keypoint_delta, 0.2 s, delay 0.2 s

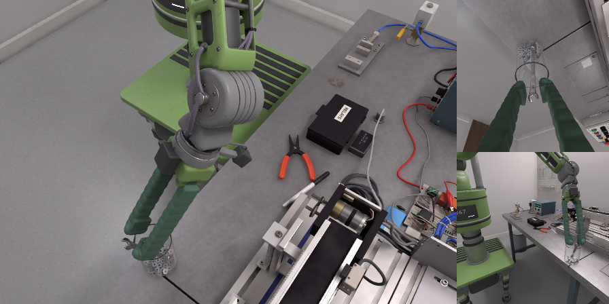R -149 630 285, -46 86 -22, 43 0 -90, 28. Camera 1534, 0 80 60, 100 -1 0

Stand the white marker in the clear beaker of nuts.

R511471507500501496501500497
